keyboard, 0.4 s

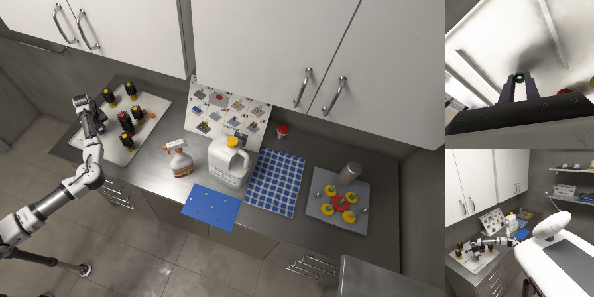R -597 1087 774, 1 100 2, 68 -2 73, 21. Base. Camera 1124, 2 85 53, 100 -3 0

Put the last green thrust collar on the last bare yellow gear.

> d55 r14 s75 i2 q1 l1 x10
